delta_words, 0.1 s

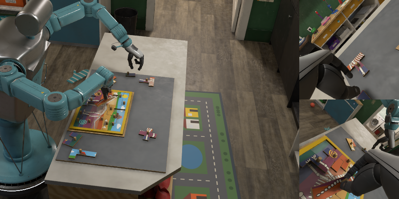R -146 1186 1553, 1 100 0, 11 0 99, 0, tips 15 37 124, 16 60 125, 7 44 69. L -7 1194 1836, 0 100 0, -97 0 22, 13, tips 15 -27 125, 15 -66 126, 6 -44 74. Base. Camera 1271, 4 61 79, 100 -6 0

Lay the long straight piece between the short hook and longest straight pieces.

R left 20 down 2 near 56 ccw 20 tipleft 1t500506498i501495499m500500500 L right 0 tipaway 0 open 1t500500500i500500500m500500500
